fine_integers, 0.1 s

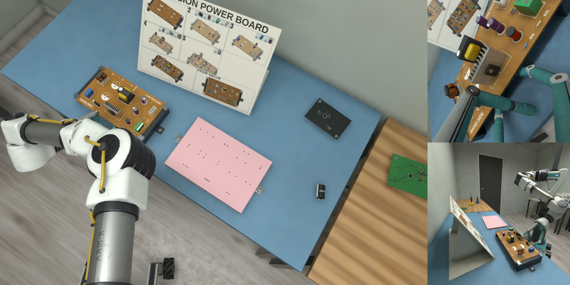R 689 -64 31, 65 -48 -59, -47 35 -81, 61, tips 0 54 154, 24 14 200, -25 15 200. Base. Camera 235 -358 983, 34 -4 -94, -3 -100 3
68916,-6406,3064,-11213,22153,-11302,6108,0,5360,15393,2413,1392,20011,-2539,1475,20046,0,0,0

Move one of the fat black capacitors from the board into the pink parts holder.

67134,-5093,3238,-11217,22153,-11320,4616,0,5368,15380,1735,1304,19893,-1943,1381,19940,3,5,-1
